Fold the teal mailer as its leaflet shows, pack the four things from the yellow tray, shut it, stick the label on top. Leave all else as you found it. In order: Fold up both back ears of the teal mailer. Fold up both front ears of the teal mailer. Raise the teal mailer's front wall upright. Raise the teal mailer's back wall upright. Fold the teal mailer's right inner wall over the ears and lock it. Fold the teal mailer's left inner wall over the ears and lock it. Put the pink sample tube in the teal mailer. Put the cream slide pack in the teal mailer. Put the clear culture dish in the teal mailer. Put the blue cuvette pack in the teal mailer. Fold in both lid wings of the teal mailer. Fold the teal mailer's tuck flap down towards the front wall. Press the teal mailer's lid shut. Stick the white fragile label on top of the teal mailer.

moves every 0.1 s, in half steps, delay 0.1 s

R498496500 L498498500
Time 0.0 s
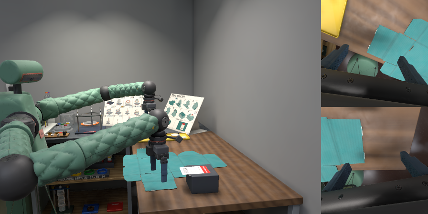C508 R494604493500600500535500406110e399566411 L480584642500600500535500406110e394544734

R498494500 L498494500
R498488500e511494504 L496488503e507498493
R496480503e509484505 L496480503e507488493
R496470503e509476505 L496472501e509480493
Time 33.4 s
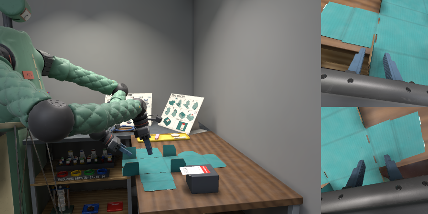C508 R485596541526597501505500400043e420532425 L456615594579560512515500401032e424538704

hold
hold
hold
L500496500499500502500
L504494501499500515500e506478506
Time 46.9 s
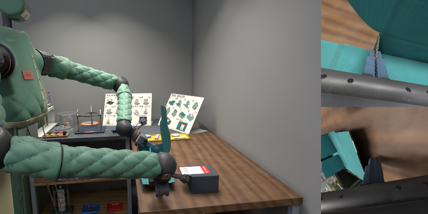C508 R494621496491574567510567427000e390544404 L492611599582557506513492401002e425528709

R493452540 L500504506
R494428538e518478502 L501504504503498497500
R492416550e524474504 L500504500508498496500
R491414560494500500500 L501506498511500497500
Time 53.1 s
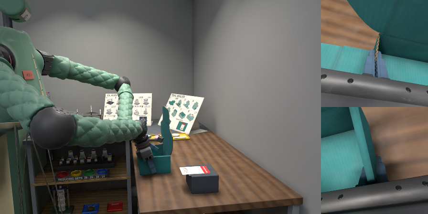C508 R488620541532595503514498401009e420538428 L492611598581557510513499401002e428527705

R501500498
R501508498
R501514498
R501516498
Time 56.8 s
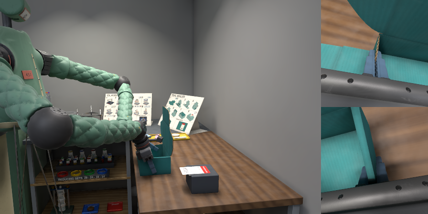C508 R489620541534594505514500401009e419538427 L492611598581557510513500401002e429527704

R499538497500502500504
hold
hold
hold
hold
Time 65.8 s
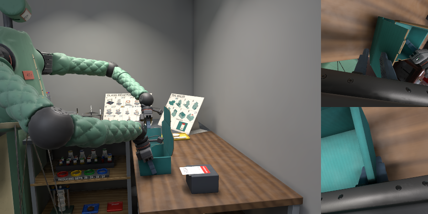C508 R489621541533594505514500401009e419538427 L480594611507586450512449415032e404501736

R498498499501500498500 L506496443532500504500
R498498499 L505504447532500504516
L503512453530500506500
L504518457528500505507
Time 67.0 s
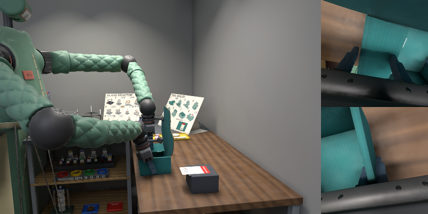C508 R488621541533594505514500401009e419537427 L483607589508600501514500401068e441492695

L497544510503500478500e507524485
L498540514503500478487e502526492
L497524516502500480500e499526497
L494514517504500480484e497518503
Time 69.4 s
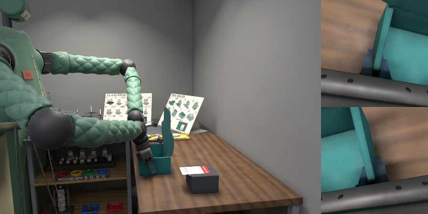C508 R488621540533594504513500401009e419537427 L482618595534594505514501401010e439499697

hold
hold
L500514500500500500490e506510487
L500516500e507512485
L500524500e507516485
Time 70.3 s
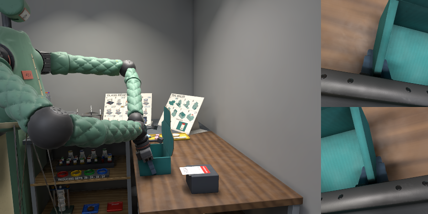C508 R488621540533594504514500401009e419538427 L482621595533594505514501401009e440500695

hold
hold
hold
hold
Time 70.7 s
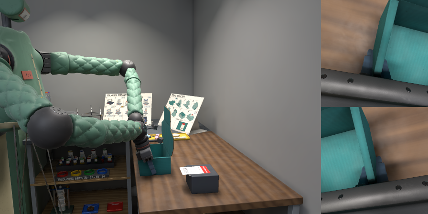C508 R488621540533594504514500401009e419538427 L482621595533594505514501401009e440500695

L502536501499500497508
L502538501
hold
hold
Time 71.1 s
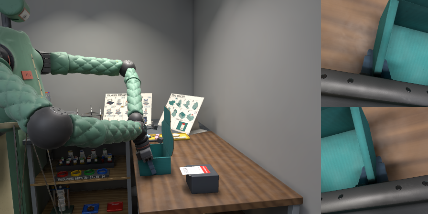C508 R488621540533594504514500401009e419538427 L482621595532595505514501401010e440500695

hold
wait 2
R499500504501500496508 L504526501
R499504504 L504518501
R499512504 L504510499
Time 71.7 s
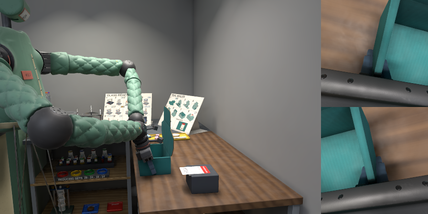C508 R488621540533594504513500401009e419538427 L482621595531595505514500401010e440501695

R499522502 L504502499
R499532502 L504500499
R499538502 L503498499
R499540502
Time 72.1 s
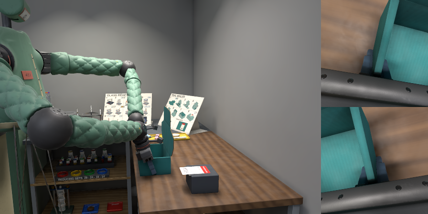C508 R488621540533594504513500401010e419538427 L482621595532595505514500401010e440501696

hold
L503500499501500496500
hold
hold
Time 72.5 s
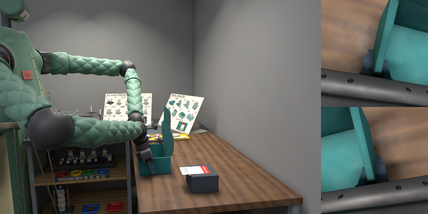C508 R488621540532595504513500401010e419538427 L482621595532595505514500401010e440501696

R503512499502498494490 L501496496501500496490
R505492497502498494520 L499494496501500496521
R505488497e501494498 L497492495
R500488500
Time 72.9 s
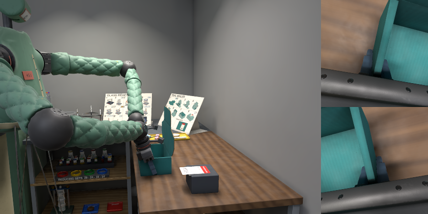C508 R489621540532595505514500401022e419538427 L482621595533594505514501401022e440501696

hold
R492488499 L494490500
R484456499 L485456499e502474501
R476420496 L473418498e497456510
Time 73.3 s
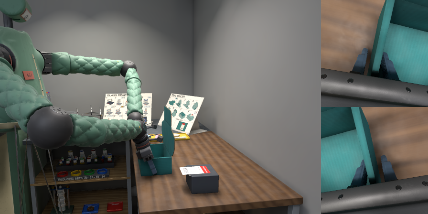C508 R488618540534594505514500401030e419537426 L481619595534594505514501401030e440500696

R470404495500498500500 L470400496e493450516
R469406492499496504500e502482494 L470404507497496501509e486452523
R482426479496486507500e500456481 L479430539497484503500e472466541
R493446468494474511503 L491456573494474504516
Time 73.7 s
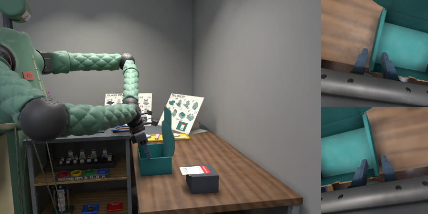C508 R482598538532594505517499401030e418530420 L475598596533594505517499401030e437488701

R501466465493470515500 L500480590494468506500e450496568
R504480463493468516500 L503494595493466508500e450500564
R506482462491468514500 L509500595493466508500e449508559
R505482459491468514500e500474494 L513506597494464506500e449510553
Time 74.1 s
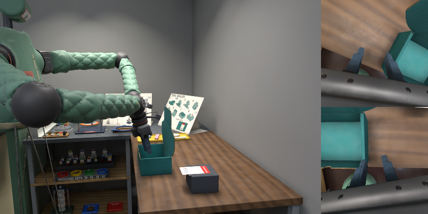C508 R483591530521598507540498408033e416519415 L476594615527596508540496408046e426486716

R503482459493468516500e503486503 L513508595494464506500e455510548
R505478459493468515500e504474499 L514506593494466506500e459508543
R504486461492470512500 L512512592494466506500e458512539
R508480463492468512500 L513508595494464506500e457512536
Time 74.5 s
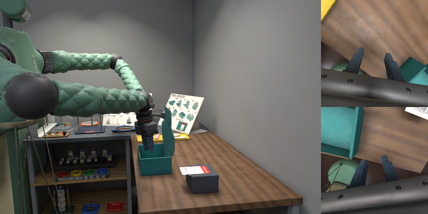C508 R484588521509599504561498421033e415513412 L479597636520598509563494422046e413487729

R508480469494466511500 L514508593494466506500e460512533
R511480472495466509503 L514510593494466506500e463514530
R514476477496468505500 L515506589494466506500e469510524
R513480481497466503500 L513508590494466506500e475508519
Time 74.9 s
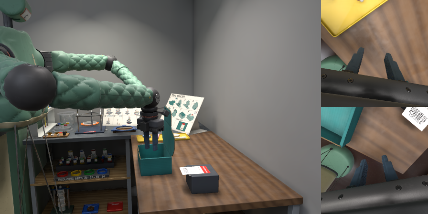C508 R487584515501600501579500439035e415508411 L482599657512599508581494442046e402489738

R515478486497464501500 L514508593494466506500e476510515
R516476489500466500500 L513506588494466506500e479510514
R516476489500466500500 L513506588494466506500e484510510
R516478489500464500500 L515506591494466506500e487508508
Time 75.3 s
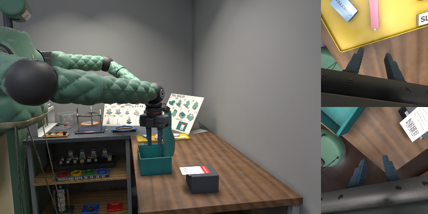C508 R491579512500600500593501462036e416505411 L486601678505600505594497466046e393490744

R516478489500466500500 L515506589494466506500e492512504
R516478489501466498500 L513506582494468506500e495512503
R518476489501466498500 L507502549497480503500
R516478489500466500500 L501498515
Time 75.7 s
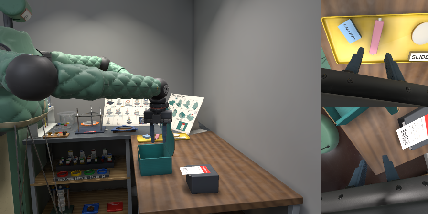C508 R495575510500600500599500488036e416502411 L489603696500600500599500490046e388491747

R516478488500464500500 L498496499
R516480488500468500500
R509486492500480500500
hold
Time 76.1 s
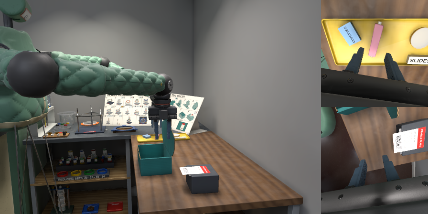C508 R499570508499600500599501513036e417500412 L490603697500600500600500491046e387492748

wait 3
R497498497
hold
R497498497
hold
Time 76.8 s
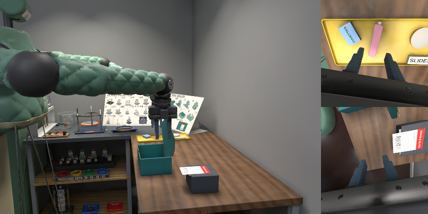C508 R499570508499600500599500514036e417500412 L490603697500600500600500491046e387492748

hold
L497532501
L497568503500498500500
R499500497 L497570501e537528478
L498552499e534520480
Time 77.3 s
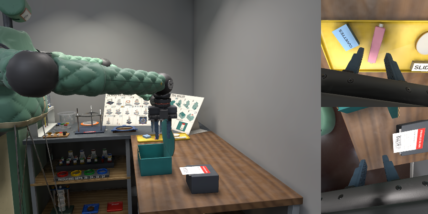C508 R499570508500600500599500514036e417500412 L489613698499600500600501492046e389495746

Re511500512 L497536497
L497524497
L496512499
hold
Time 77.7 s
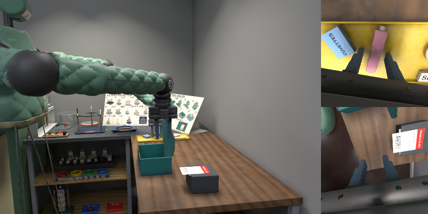C508 R499570508499600500599501514036e417499412 L489622698500600500600500492046e393496744

hold
L499496497500500500497
hold
hold
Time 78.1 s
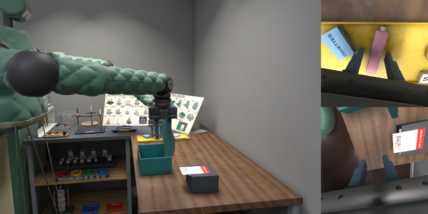C508 R499570508499600500599500514036e417500412 L489622697500600500600500492043e393497744

L498496499500500500497
hold
L498496499500500500497
hold
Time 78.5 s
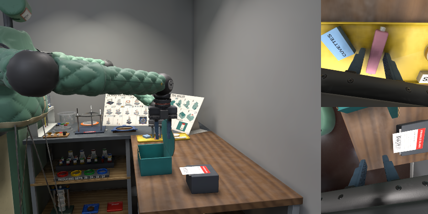C508 R499570508499600500599500514036e417500412 L489622698499600500600500492037e393497744

L499496497501500498497
hold
L496496499500500500497
hold
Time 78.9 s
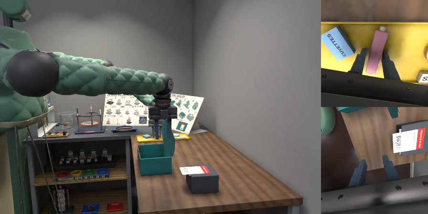C508 R499570508499600500599500514036e417500412 L489622698500600500600500492031e393497744

L499496497500500500497
L499496497
L498496499500500500497
hold
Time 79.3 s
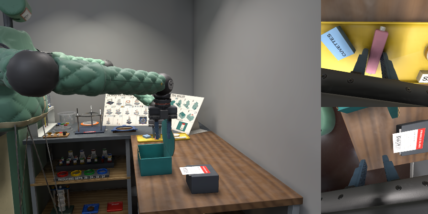C508 R499570508499600500599500514036e417500412 L489622698500600500600500492025e393497744

L497494497500500500497
hold
L498496499500500500497
hold
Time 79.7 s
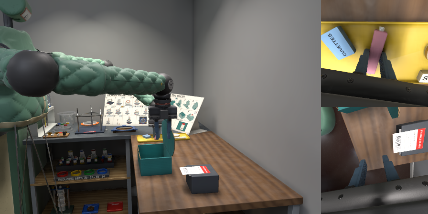C508 R499570508499600500599500514036e417500412 L489622697500600500600500492024e393497744

hold
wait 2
L497452497
L497412491502502501500
L493406468501510498500
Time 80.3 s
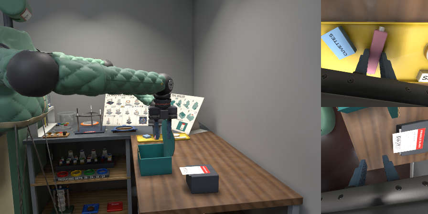C508 R499571508499600500599501514036e417500412 L489619697500600500600500492023e391496745

L486428441500518500500
L482454419500524500500e533488481
L481476403500528500500
L482484400500530500500
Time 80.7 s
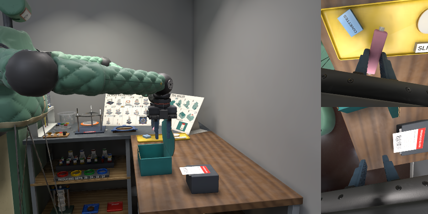C508 R499570508500600500599500514036e417500412 L487603686500600500598500479023e390491746

L479486403500528500500e553500467
L478486400500530500500e556496464
L478484400500530500500e557498462
L478484400500528500500e558502458
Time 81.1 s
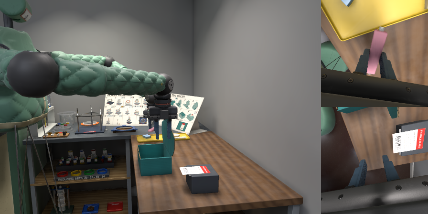C508 R499571508499600500599501514036e417500412 L483600664500600500591500458023e398490741

L478484398500530500500e561502455
L480486401499530502500e562500451
L480486401499530502500e564502447
L480486401500530500500e562504446
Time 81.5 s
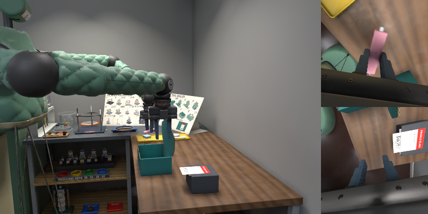C508 R499571508499600500599501514036e417500412 L479598642500600500579500438023e409489733

L478486400500528500500e564504439
L483486398498530499500e565498435
L488488401498530499500
L499492399500530500500
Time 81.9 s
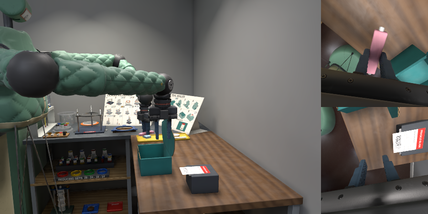C508 R499571507499600500599501514036e417500412 L475595620500600500563500422023e421488722

L513498403500530500500e567510417
L521500402500530500500e570510409
L527502406500528500500e561512408
L528504406498530499500e558514405
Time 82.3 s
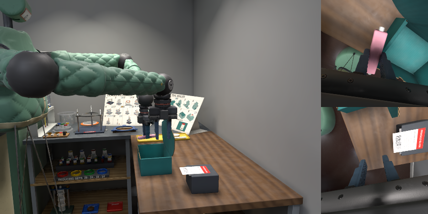C508 R499571507499600500599501514036e417500412 L478595598500600501543501410023e434488705

L529504404498530499500
L528502406498528499500
L527502412498528499500
L514502450501518498500e526512441
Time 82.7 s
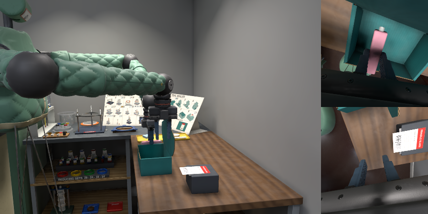C508 R499571507499600500599500514036e417500412 L485596576499600500521500402023e446491686

L503498484
hold
hold
hold
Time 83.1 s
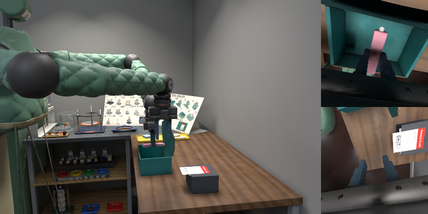C508 R499571507499600500599500514036e417500412 L487597569500600500513500401023e448491679

hold
L499498504
hold
hold
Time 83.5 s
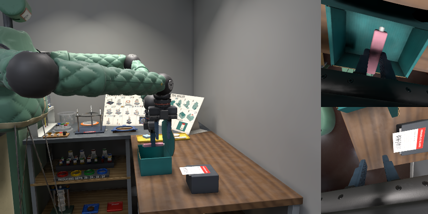C508 R499571507499600500599500514036e417500412 L487597570500600500513500401023e448491679

hold
L501534503500498500500
L504570501500496500500
L500582500e506560475
